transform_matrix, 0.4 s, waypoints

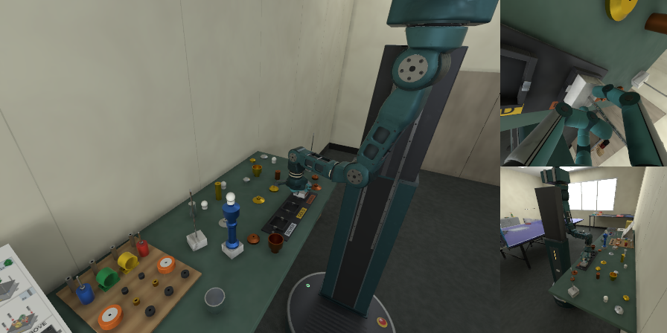R -103 -315 50, -61 1 -79, -79 2 62, 37, tips 0 30 106, 21 12 153, -23 13 153. Base. Camera 853 -27 697, -76 -45 -47, -52 86 1
matrix: -0.027 -0.788 -0.615 -0.103 -1.000 0.023 0.014 -0.315 0.003 0.615 -0.788 0.050; gripper: 0.037; thumb: 0.000 0.030 0.106; index: 0.021 0.012 0.153; middle: -0.023 0.013 0.153
base: 0.000 0.000 0.000

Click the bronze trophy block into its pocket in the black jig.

matrix: -0.016 -0.806 -0.592 -0.103 -1.000 0.012 0.011 -0.315 -0.002 0.592 -0.806 0.030; gripper: 0.035; index: 0.023 0.014 0.154; middle: -0.020 0.011 0.153
